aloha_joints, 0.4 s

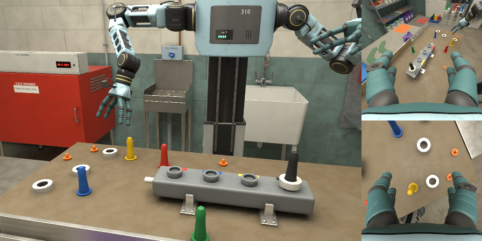R joints 76 112 -118 133 -146 49 -10, 302 -459 173, 35 -24 -91, -56 -83 0, 112, tips 19 -66 131, 19 66 131, -19 66 131, -19 -66 131. L joints -4 51 27 122 -69 80 -137, 421 249 452, 37 -83 -43, -93 -37 -7, 112, tips 19 64 131, 19 -64 131, -19 -64 131, -19 64 131. Torso joints 914. Base. Camera 1263 -133 493, -95 -7 -32, -7 100 0
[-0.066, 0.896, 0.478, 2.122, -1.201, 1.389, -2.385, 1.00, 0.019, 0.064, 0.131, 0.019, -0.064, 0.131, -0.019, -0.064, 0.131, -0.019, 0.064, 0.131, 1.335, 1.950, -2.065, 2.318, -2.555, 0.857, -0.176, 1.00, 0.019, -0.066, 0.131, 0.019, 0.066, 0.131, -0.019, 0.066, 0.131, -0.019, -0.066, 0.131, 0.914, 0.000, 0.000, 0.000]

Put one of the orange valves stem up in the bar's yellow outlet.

[-0.188, 0.860, 0.304, 2.280, -1.431, 1.266, -2.360, 0.67, 0.019, 0.044, 0.131, 0.019, -0.045, 0.131, -0.019, -0.045, 0.131, -0.019, 0.045, 0.131, 1.335, 1.950, -2.065, 2.318, -2.555, 0.857, -0.176, 1.00, 0.019, -0.066, 0.131, 0.019, 0.066, 0.131, -0.019, 0.066, 0.131, -0.019, -0.066, 0.131, 0.914, 0.000, 0.000, 0.000]
